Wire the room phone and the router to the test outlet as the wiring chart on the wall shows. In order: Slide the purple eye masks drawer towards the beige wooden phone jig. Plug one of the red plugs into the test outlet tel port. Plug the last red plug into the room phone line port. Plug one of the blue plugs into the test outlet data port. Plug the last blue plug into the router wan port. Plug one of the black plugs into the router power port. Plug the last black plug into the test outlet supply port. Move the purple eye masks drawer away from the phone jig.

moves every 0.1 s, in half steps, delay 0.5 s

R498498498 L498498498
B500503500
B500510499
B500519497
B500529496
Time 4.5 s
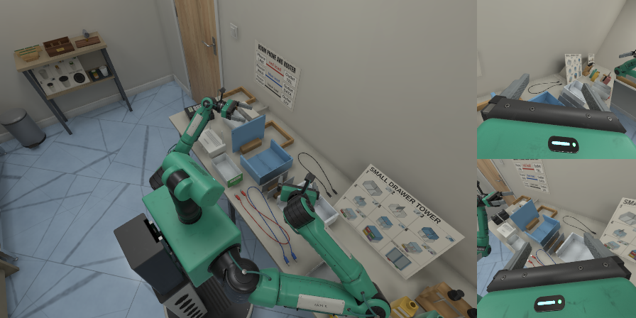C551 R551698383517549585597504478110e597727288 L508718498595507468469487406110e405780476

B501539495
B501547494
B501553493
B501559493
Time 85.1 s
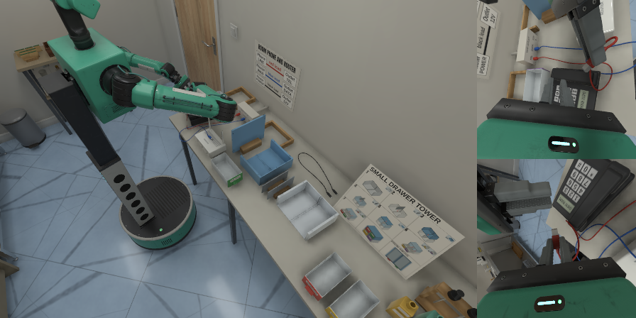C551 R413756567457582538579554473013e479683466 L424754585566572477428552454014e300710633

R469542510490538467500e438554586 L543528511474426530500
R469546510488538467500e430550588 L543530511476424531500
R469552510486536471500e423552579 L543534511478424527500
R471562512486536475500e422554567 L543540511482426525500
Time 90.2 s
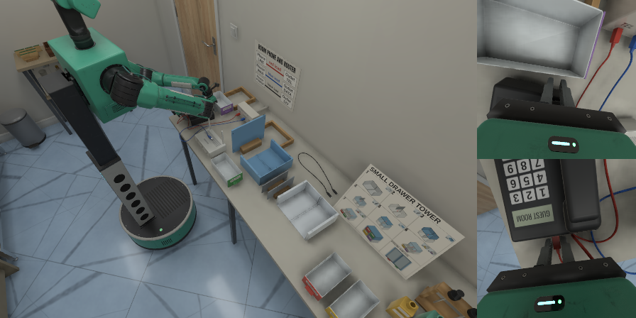C551 R402794579531594517544502410028e448714507 L452791593525597498556484419014e346726599

R489424489 L494440502502504500500
R491404481502498498506 L482424505502508502518
R498394474502496498500e534458500 L467416508504514504500
R508392466500494496500e542450495 L457414513506522504500
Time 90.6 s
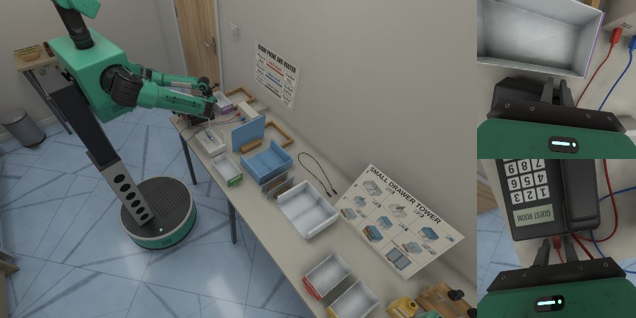C551 R402793579531594517544502410028e448714507 L452791594525597498556484419014e346726599

R523398455500492496500e547450479 L445422516508528507500
R538410444502488494500e557448460 L437428520509532509500
R554424435505486492500e562444440 L433434520509534509500
R567438428505484492500e565442420 L429438519507536508500
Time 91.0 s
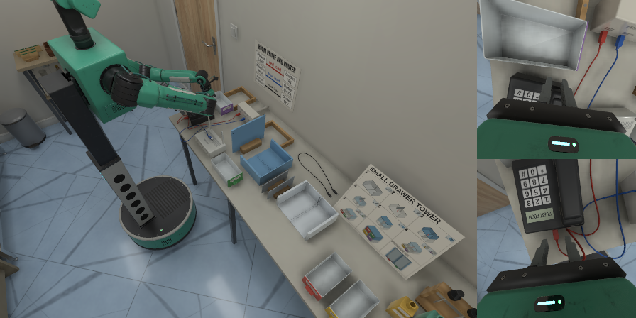C551 R400776576531593518545502411034e452709507 L449777595524597499552486416030e344724604

R575452427505484492500e562442402 L424442521507538508500
R577462425503484492500e555444389 L424446521505538508500
R577470427503484492500e546444381 L429450519505534510500
R570476434503486492500e534450382 L439458518505530508500
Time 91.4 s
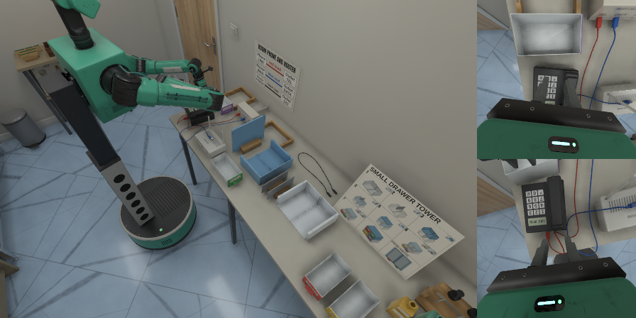C551 R406755566533592522551503414034e463698502 L437760599520598500533493406032e337719615

R560480446503488492500e523456395 L449466515504524506500
R545486459502492494500e511466421 L461474512502516504500
R528492474500494498500 L473482508502510504500
R515494487500498498500 L484490505500506502500
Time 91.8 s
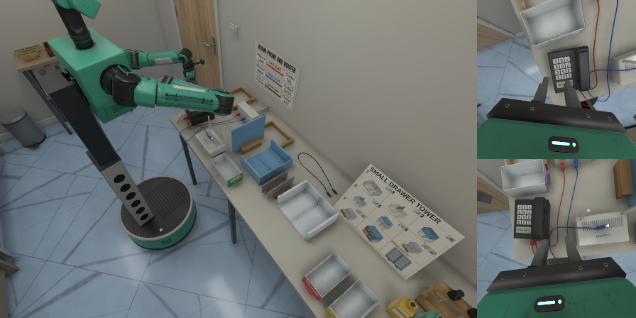C551 R423745550535589530562502421034e476686481 L422748604515599501506500400032e326713625

R504498494
R498500498500500500500 L496500500
hold
hold
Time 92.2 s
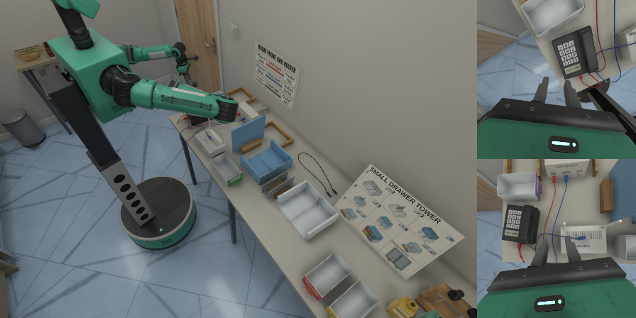C551 R435741539536587534568501427034e481676459 L412741607511599502490503401032e319708632

B499499497
B497495487
B493489472
B490483459
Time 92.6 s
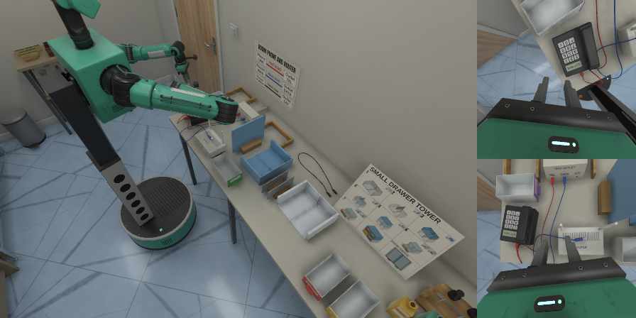C551 R437741538536587535569500427034e481675454 L411741608511599501489503401032e318707632

B487479448
B484475438
B482473432
B481472429
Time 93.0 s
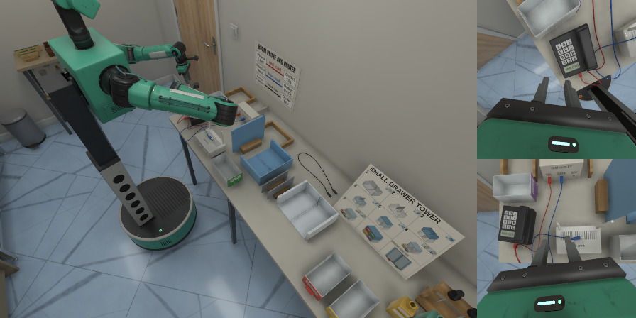C551 R438741534537587533567500425034e481675451 L414741604511599501486502401032e320707632

B481472428
B482474432
B484476438
L498498504500500500500 B486480448
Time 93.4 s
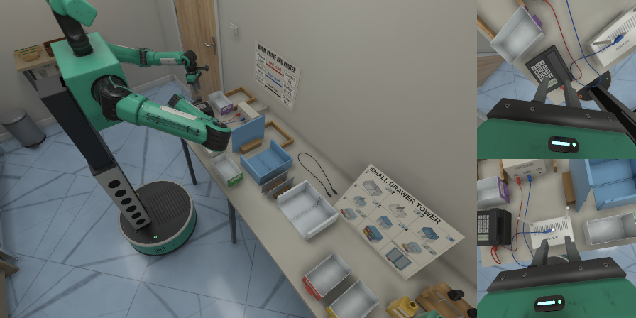C551 R445741503542587527553500415034e474675417 L433741576511599499469502405032e343707621

B490484459
B494489473
B497495487
hold
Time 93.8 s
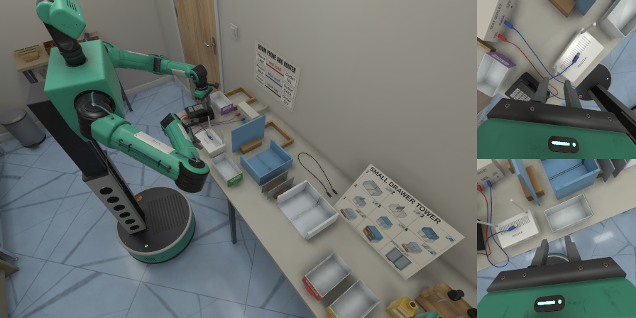C551 R446741463547587518534501406034e456675374 L450741537510599497450503413032e372707600

hold
hold
L496498496
hold
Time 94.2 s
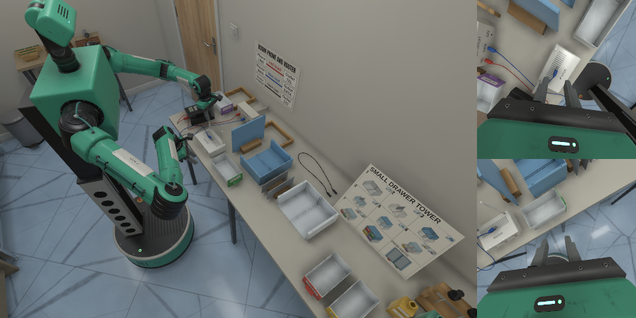C551 R443741443549587513524501403034e441675350 L455741516510599497441503419032e387707585

hold
hold
hold
L496510502500502502500
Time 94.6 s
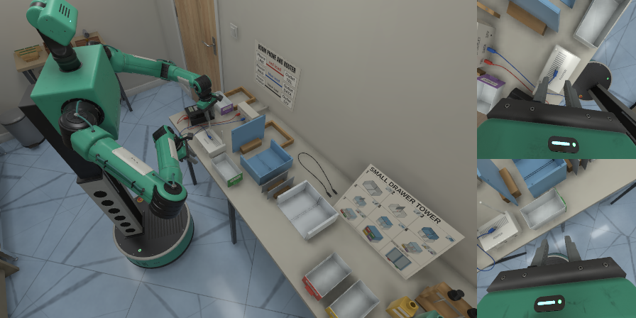C551 R443741444549587512523500403034e440675349 L455741517510599496441503420032e387707584

L496526500502506502500
L494552500504512506500
L492572501505516508500
L492586503505518508500
